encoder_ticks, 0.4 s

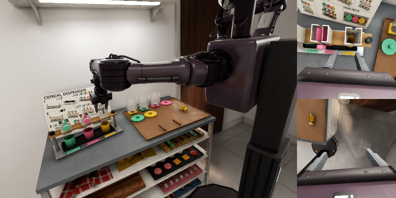R joints 7 144 -8 102 -78 52 97, 361 -468 1210, 0 0 -100, 7 -100 0, 110. L joints 104 69 -105 86 -64 -1 -76, 597 431 1006, 42 -2 -91, -5 -100 0, 48. Torso joints 745. Base. Camera -214 698 1355, 74 -57 -36, -63 -77 -8
2129,3682,1962,3212,1163,2641,3154,110,3230,2831,853,3025,1321,2033,1187,48,745,0,0,2048

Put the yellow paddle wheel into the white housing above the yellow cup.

2129,3682,1962,3212,1163,2642,3153,110,3204,2801,866,3186,1318,1956,1346,48,745,0,0,2048
